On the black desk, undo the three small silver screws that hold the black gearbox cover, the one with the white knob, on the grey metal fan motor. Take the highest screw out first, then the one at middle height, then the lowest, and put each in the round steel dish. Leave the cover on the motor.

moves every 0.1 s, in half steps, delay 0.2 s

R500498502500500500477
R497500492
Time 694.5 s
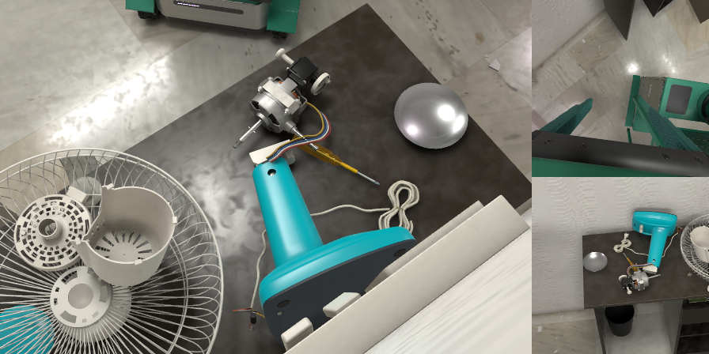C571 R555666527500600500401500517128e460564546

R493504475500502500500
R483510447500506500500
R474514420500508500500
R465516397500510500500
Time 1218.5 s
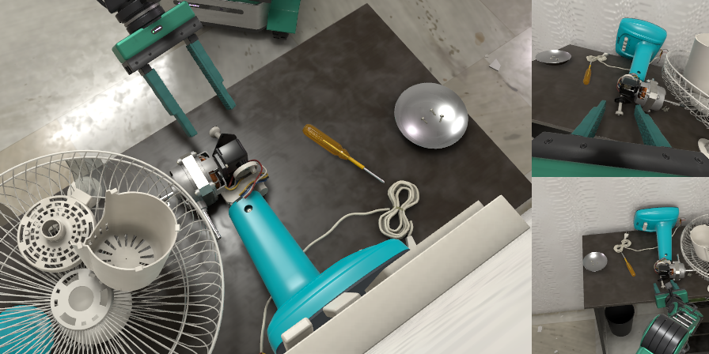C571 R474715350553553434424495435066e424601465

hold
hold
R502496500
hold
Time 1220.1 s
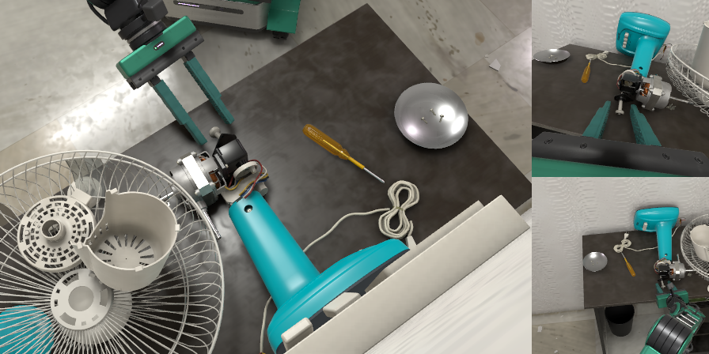C571 R476721347556553436425499434034e423607461

hold
hold
hold
R499496504500500500466
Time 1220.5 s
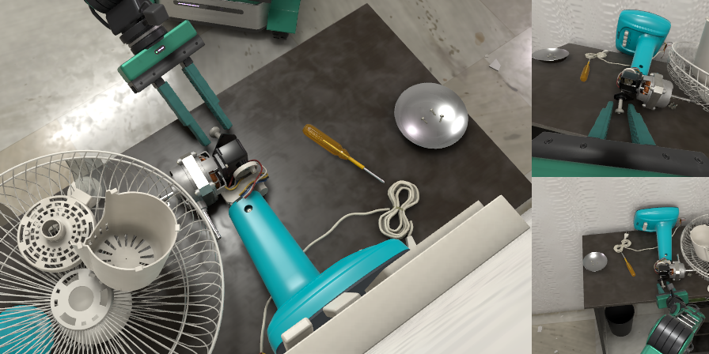C571 R476722347556553436425499434034e423608460

hold
hold
hold
R502498502
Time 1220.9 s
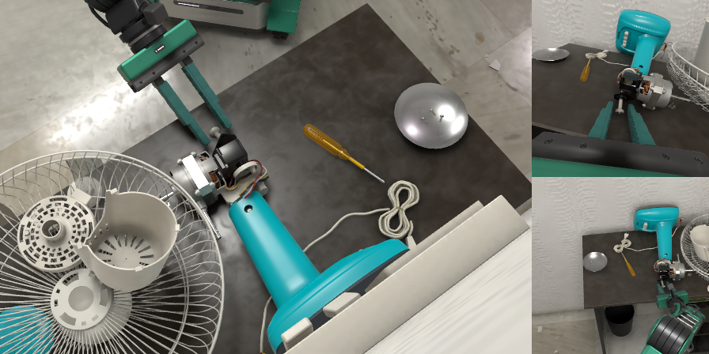C571 R476722347556553436425499434034e423608460

hold
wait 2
R499496504
R497494506
R495490509504500497500
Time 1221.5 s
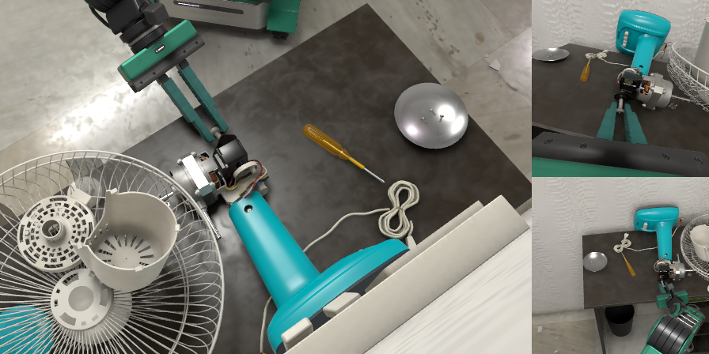C571 R476722347556553436425499434018e423608460

R496488512513502492500
R497484510524502485500
R499482506533502478500
R497482504540502473500
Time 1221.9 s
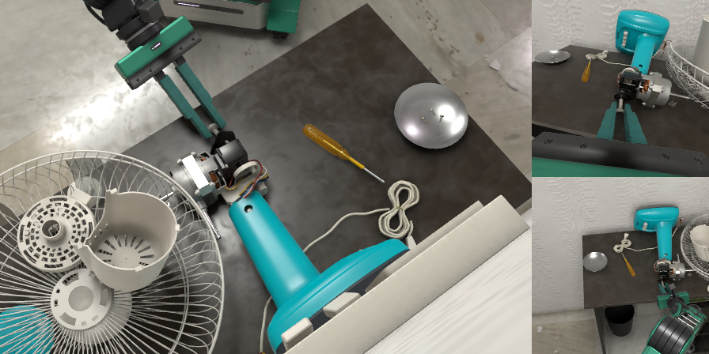C571 R475721348557554438425505435018e422607461

R499482504544502472500
R500480502544502472500
R502478502544502472500
R500478498540502473500
